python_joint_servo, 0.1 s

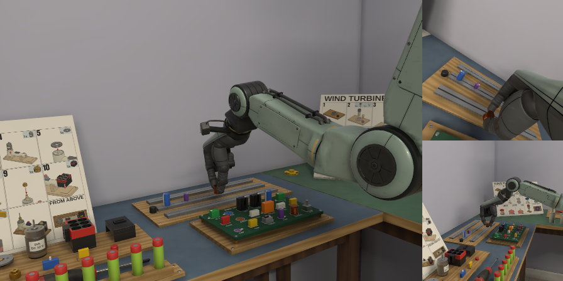R joints 24 14 95 -6 -68 10, 639 -250 828, 7 -4 -100, 83 -55 7, 4, tips 19 39 148, 21 70 150, 8 54 76, -13 50 68. Torso joints 645. Base. Camera 130 513 1104, 56 -81 -18, -83 -56 -4
arm.servo_j([0.417, 0.246, 1.651, -0.112, -1.185, 0.172])
arm.gripper.move(0.004)
arm.move_thumb(0.019, 0.039, 0.148)
arm.move_index(0.021, 0.070, 0.150)
arm.move_middle(0.008, 0.054, 0.076)
arm.move_ring(-0.013, 0.050, 0.068)
torso.move(0.645)
base.move(0.000, 0.000, 0.000)

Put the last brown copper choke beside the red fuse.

arm.servo_j([0.392, 0.129, 1.804, -0.141, -1.237, 0.206])
arm.gripper.move(0.000)
arm.move_thumb(0.020, 0.051, 0.145)
arm.move_index(0.023, 0.059, 0.146)
arm.move_ring(-0.013, 0.052, 0.068)
